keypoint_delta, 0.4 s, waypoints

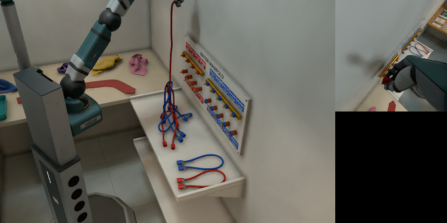R 47 583 1741, 3 67 74, 47 65 -60, 15, tips 10 32 126, 22 62 127, 2 62 127. Base. Camera 2046, 0 59 81, 100 0 0

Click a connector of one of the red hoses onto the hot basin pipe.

R499500499507508492494490509t506533487i498487496m503480490 B500500500
